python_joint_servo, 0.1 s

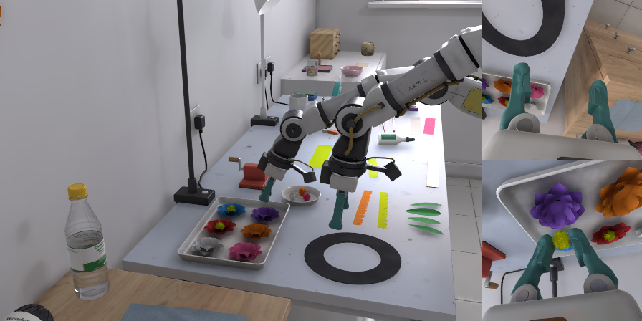R joints -13 60 -5 57 3 43 5, 669 -71 823, 36 3 -93, -9 100 0, 18. L joints -3 14 0 112 0 48 3, 456 162 913, 11 0 -99, 0 100 0, 72. Torso joints 556. Camera 340 1081 1386, 30 -88 -37, -95 -31 -3
right.servo_j([-0.232, 1.045, -0.090, 0.986, 0.052, 0.744, 0.081])
right.gripper.move(0.018)
left.servo_j([-0.048, 0.243, -0.005, 1.947, -0.002, 0.843, 0.044])
left.gripper.move(0.072)
torso.move(0.556)

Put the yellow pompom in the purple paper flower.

right.servo_j([-0.227, 1.102, -0.087, 0.949, 0.054, 0.725, 0.080])
right.gripper.move(0.014)
